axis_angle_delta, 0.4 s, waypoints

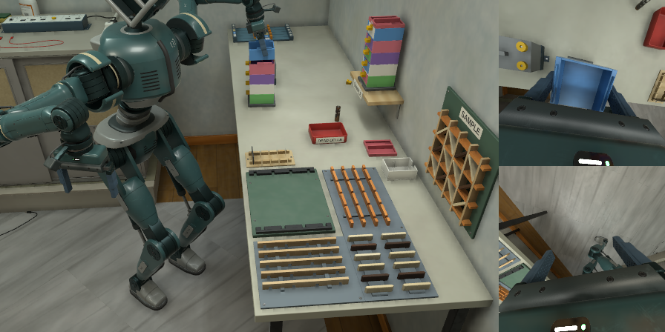R 343 -488 246, 0 0 -100, -90 -43 -1, 110. L 182 505 239, 21 14 -97, 60 -80 1, 91. Base. Camera 1183 -986 960, -48 65 -59, 81 58 -1

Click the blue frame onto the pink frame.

right position: 0.0 0.0 0.0
left position: 0.1 0.0 -0.3; rotation: -0.12 0.99 0.01 1.8; gripper: 8.1
base: 0.0 0.0 0.0
